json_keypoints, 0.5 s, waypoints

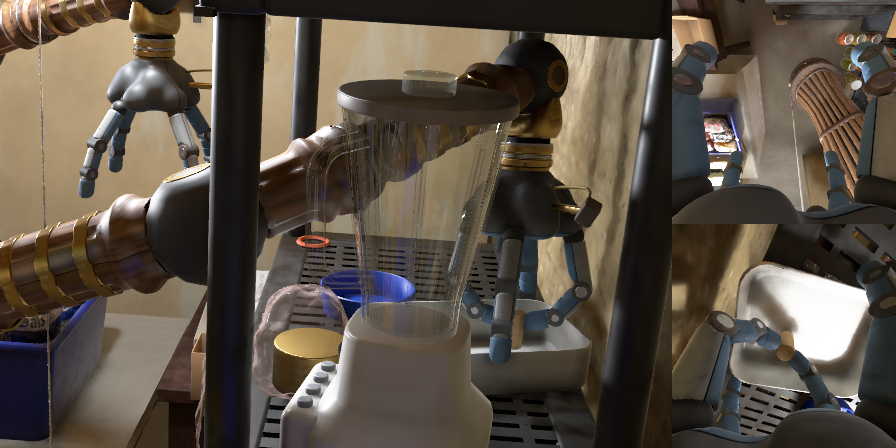R 672 -684 41, -10 -14 -99, -50 86 -7, 18, tips 0 -18 162, 115 0 177, 0 20 162, -115 0 177. L 585 -64 87, 0 0 -100, 0 -100 0, 195, tips 0 110 179, 110 0 179, 0 -110 179, -110 0 179. Camera -194 -1300 462, 66 70 -29, 74 -67 6
{"right": {"points": [683.7, -666.9, 159.2, 681.4, -700.3, 42.4, 662.5, -667.4, 39.6], "thumb": [0.0, -18.0, 161.8], "index": [115.0, 0.0, 176.6], "middle": [-0.2, 19.6, 162.4], "ring": [-115.3, 0.0, 177.4]}, "left": {"points": [585.1, -63.9, 207.2, 584.9, -171.3, 86.9, 584.8, 44.1, 87.4], "thumb": [0.0, 109.8, 178.8], "index": [109.7, 0.0, 178.8], "middle": [0.0, -109.7, 178.8], "ring": [-109.8, 0.0, 178.8]}}

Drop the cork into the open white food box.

{"right": {"points": [683.3, -667.6, 158.5, 676.9, -694.4, 41.1, 665.4, -674.3, 39.5], "thumb": [0.0, -14.9, 160.2], "index": [115.1, 0.0, 176.6], "middle": [-0.2, 11.2, 156.5], "ring": [-115.2, 0.0, 177.5]}, "left": {"points": [584.8, -63.9, 207.2, 584.7, -171.4, 87.1, 584.7, 44.0, 87.4]}}
